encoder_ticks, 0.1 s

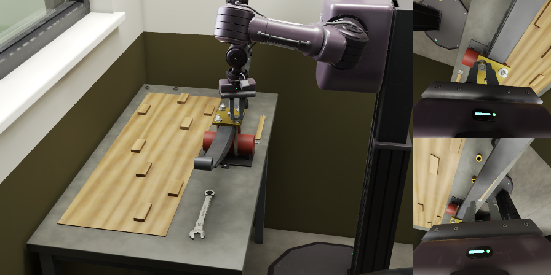R joints 124 65 -124 111 -80 25 9, 410 -287 253, -13 21 -97, -82 -57 -1, 29. L joints 106 20 -113 115 -68 6 111, 380 43 177, 1 0 -100, 95 31 1, 18. Torso joints 776. Base. Camera 153 1669 988, 17 -86 -48, -98 -19 -1
3455,2788,641,3311,1137,2338,2146,29,3253,2280,765,3358,1272,2114,3313,18,776,0,0,2048

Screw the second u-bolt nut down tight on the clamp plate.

3456,2787,642,3310,1135,2339,2146,29,3290,2262,727,3362,1309,2137,2998,12,775,0,0,2048
